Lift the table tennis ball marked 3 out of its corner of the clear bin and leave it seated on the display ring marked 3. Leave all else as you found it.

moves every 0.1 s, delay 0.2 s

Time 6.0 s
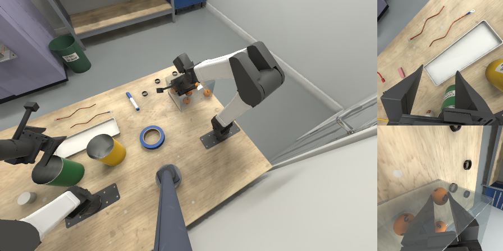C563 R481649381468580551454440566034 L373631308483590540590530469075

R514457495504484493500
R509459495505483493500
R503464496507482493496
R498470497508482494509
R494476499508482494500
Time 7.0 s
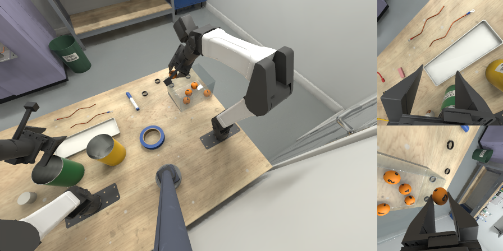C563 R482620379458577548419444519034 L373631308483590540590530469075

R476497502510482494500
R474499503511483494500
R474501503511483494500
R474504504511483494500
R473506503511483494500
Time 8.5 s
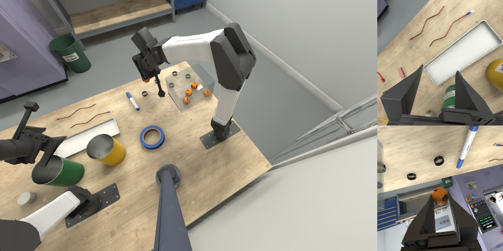C563 R446633382439565545432487428034 L373631308483590540590530469075

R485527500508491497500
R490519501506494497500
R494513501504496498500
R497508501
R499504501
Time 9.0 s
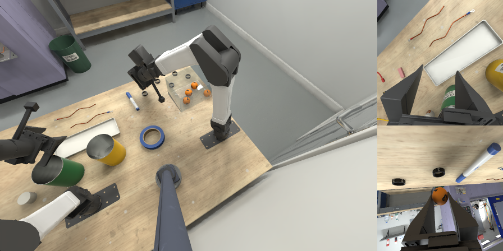C563 R440644382436563544443500418034 L373631308483590540590530469075

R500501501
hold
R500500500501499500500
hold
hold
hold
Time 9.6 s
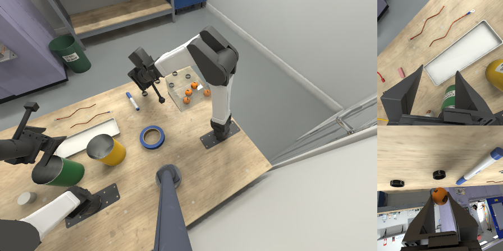C563 R440645382436563544444500417034 L373631308483590540590530469075

R498504499
R498508498
R498512498
R499513498
R499512498
R499510499
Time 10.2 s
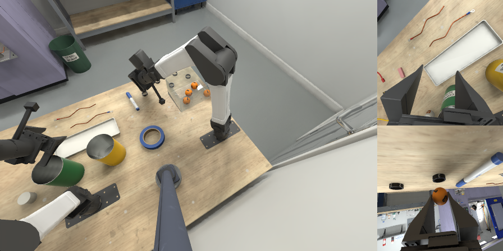C563 R439648381435562544444501417034 L373631308483590540590530469075

R499507500
R500505500
hold
hold
hold
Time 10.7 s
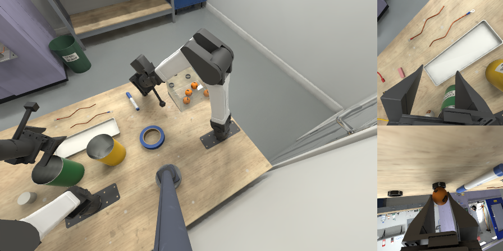C563 R439652381435562544444501417034 L373631308483590540590530469075

hold
hold
R500500500500501500524
hold
hold
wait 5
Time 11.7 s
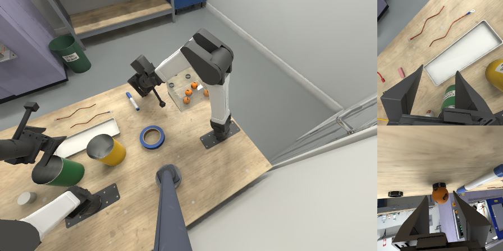C563 R439652381436562544444501417058 L373631308483590540590530469075

R501497499
R504492497
R509483494
R513475492
R516469490
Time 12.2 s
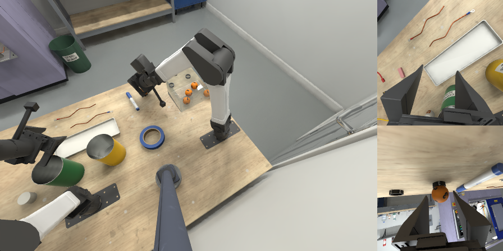C563 R440649380436562544444501417058 L373631308483590540590530469075

R517467488
R516471489
R513477491
R508485495
hold
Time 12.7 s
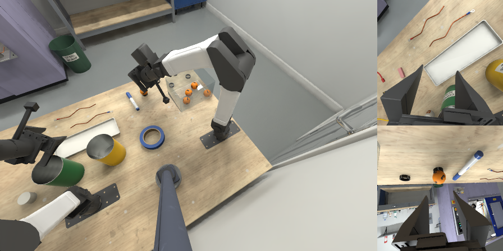C563 R447636376436562544444501417058 L373631308483590540590530469075

R501497499
hold
hold
hold
hold
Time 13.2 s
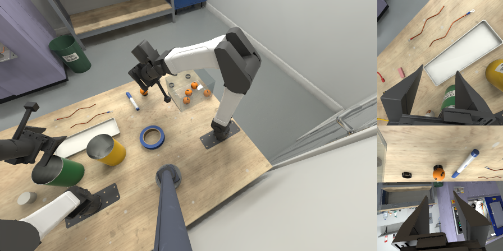C563 R448634374436563544444501417058 L373631308483590540590530469075

hold
hold
hold
hold
hold
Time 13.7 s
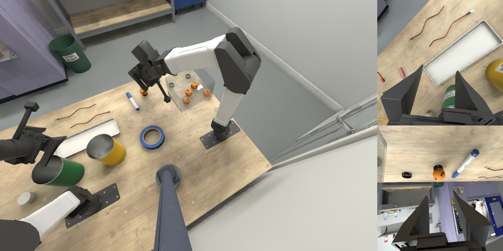C563 R448634374436563544444501417058 L373631308483590540590530469075

done
